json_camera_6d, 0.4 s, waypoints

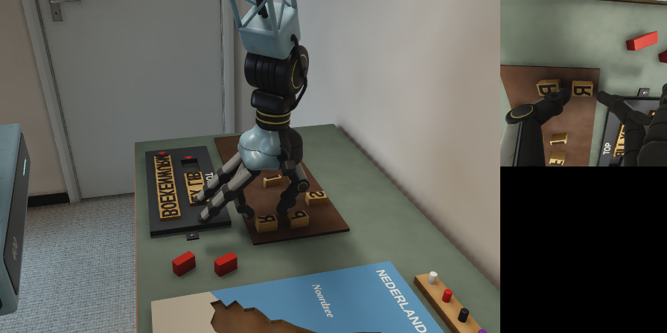R 31 78 839, -5 87 49, -97 7 -22, 44, tips 0 -35 176, 30 124 157, 0 32 178, -30 124 157. Camera 536, 1 -87 -50
{"arm": {"position": [0.031, 0.078, 0.839], "rotation": [0.226, 0.488, -0.843, -0.973, 0.073, -0.219], "gripper": 0.044, "thumb": [0.000, -0.035, 0.176], "index": [0.030, 0.124, 0.157], "middle": [0.000, 0.032, 0.178], "ring": [-0.030, 0.124, 0.157]}}

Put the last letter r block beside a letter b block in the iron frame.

{"arm": {"position": [0.031, 0.094, 0.848], "rotation": [0.234, 0.491, -0.839, -0.971, 0.073, -0.229], "gripper": 0.044, "thumb": [0.000, -0.035, 0.176], "index": [0.030, 0.124, 0.158], "middle": [0.000, 0.032, 0.178], "ring": [-0.030, 0.124, 0.158]}}
